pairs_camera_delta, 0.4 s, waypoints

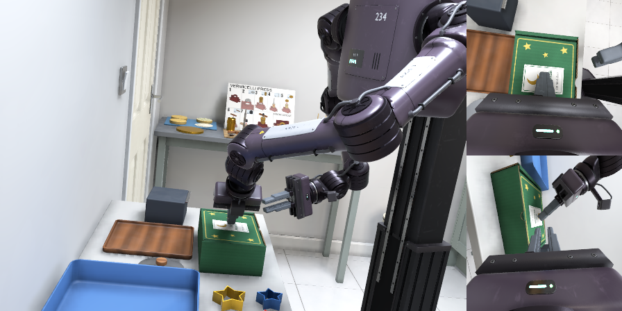R 91 130 1292, -90 23 -37, -14 -96 -25, 13. L -4 160 1249, -15 65 75, 99 9 12, 0. Base. Camera 547, 12 -96 -23

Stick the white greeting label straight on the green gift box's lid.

R: position x=+1 y=+0 z=+0 | L: position x=+26 y=+5 z=+4 rotation rx=+0.0 ry=+0.0 rz=+0.0 | base forward=+0 left=+0 turn_left=+0.0
